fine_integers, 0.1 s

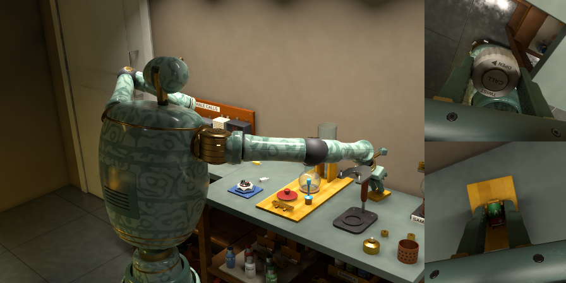R 667 -565 33, 46 -18 -87, -23 -97 8, 23. L 392 168 126, 0 1 -100, 15 -99 -1, 52. Base. Camera -1014 -1181 929, 71 61 -37, 64 -77 -5
66701,-56456,3297,28909,-3026,7467,2324,39246,16756,12587,-31276,-2330,52,5233,0,0,0

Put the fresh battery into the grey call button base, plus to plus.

66651,-56455,3324,28906,-3027,7475,24,39226,16768,12594,-31278,-2330,49,4237,2,-4,-1
